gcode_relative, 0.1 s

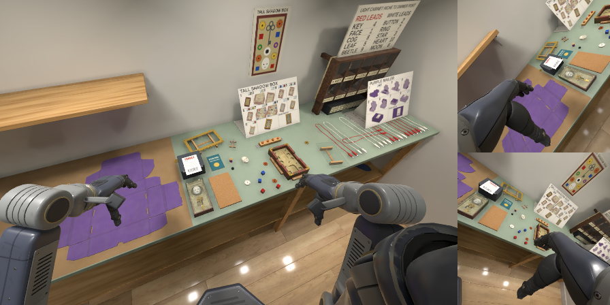R 316 -286 285, 0 0 -100, 100 0 0, 96, tips 15 -12 123, 21 106 124, 4 106 125, -13 107 122, -28 104 102. L 406 249 282, 0 0 -100, -99 14 0, 96, tips 15 12 123, 21 -106 124, 4 -106 125, -13 -107 122, -28 -104 102. Base. Camera 108 -12 770, 67 -11 -73, -17 -99 0

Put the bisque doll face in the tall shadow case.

T1 G91 G1 X0.6 Y-0.5 Z-0.3
T2 G91 G1 X0.4 Y-0.4 Z0.0
M100 (base) 16.9 -24.6 1.5
